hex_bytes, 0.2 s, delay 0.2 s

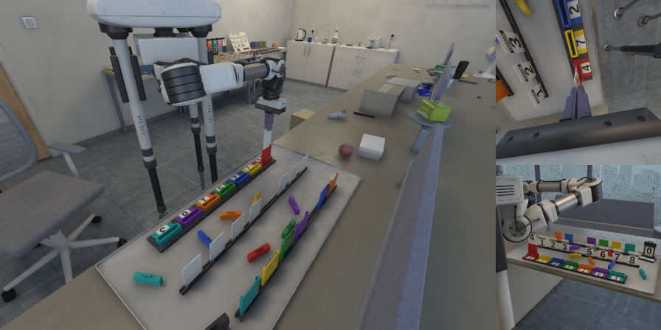R 90 383 831, 0 100 0, -79 -1 62, 1. Base. Camera 567, 1 56 83, 100 -2 0

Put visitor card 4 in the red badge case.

7FF7FE8E0800800800FFF800800800
